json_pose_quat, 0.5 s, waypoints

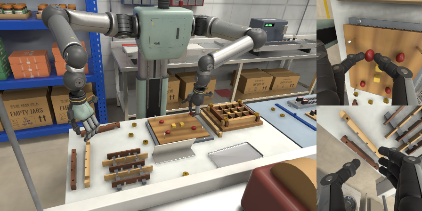R 519 -476 173, 0 0 -100, 64 76 0, 36, tips 0 -27 145, 23 26 147, 0 26 147, -23 26 147. L 359 93 90, -23 0 -97, 97 -1 -23, 16, tips 0 17 144, 23 -91 139, 0 -16 146, -23 -88 140. Base. Camera 1255 -424 713, -82 29 -50, 31 95 4
{"right": {"position": [0.519, -0.476, 0.173], "rotation": [0.000, 0.343, 0.939, 0.002], "gripper": 0.036, "thumb": [0.000, -0.027, 0.145], "index": [0.023, 0.026, 0.147], "middle": [0.000, 0.026, 0.147], "ring": [-0.023, 0.026, 0.147]}, "left": {"position": [0.359, 0.093, 0.090], "rotation": [0.083, -0.705, -0.700, 0.081], "gripper": 0.016, "thumb": [0.000, 0.017, 0.144], "index": [0.023, -0.091, 0.139], "middle": [0.000, -0.016, 0.146], "ring": [-0.023, -0.088, 0.140]}, "base": [0.000, 0.000, 0.000]}

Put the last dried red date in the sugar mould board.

{"right": {"rotation": [-0.004, 0.339, 0.941, 0.001], "thumb": [0.000, -0.028, 0.144], "index": [0.023, 0.026, 0.146], "middle": [0.000, 0.026, 0.146], "ring": [-0.023, 0.026, 0.146]}, "left": {"position": [0.333, 0.076, 0.072], "rotation": [0.083, -0.707, -0.698, 0.079], "gripper": 0.001, "thumb": [0.000, 0.015, 0.144], "index": [0.023, -0.094, 0.136], "middle": [0.000, -0.010, 0.144], "ring": [-0.023, -0.093, 0.137]}}
